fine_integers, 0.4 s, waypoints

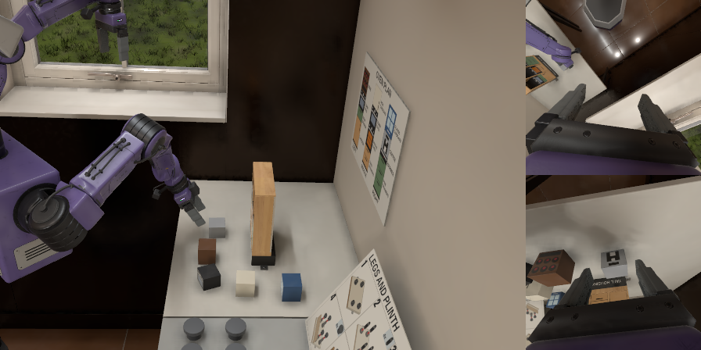R 599 -109 79, 37 -34 -86, 67 74 -1, 76. L 528 202 565, 0 0 -100, 0 100 0, 94. Base. Camera -315 -1151 1069, 65 56 -51, 67 -74 5
59871,-10871,7939,9449,24644,-2618,7589,52787,20249,56452,-1,-31407,-1,9400,0,0,0

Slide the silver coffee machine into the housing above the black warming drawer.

61990,-12849,3225,9434,24639,-2567,7589,52668,20227,56505,2,-31415,-3,9400,-6,0,-1
